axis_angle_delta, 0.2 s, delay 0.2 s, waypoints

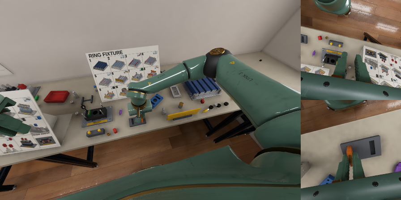R 397 -36 46, 0 -1 -100, 2 100 -1, 9. L 306 294 294, 0 0 -100, 1 100 0, 19. Base. Camera 127 -18 550, 59 -15 -80, -25 -97 0

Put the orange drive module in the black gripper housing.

right position: 0.0 0.0 6.0; rotation: 0.94 -0.34 0.07 0.5; gripper: 0.0
left position: 0.0 0.0 0.0; rotation: -0.17 0.73 0.67 0.9
base: 0.0 0.1 0.0
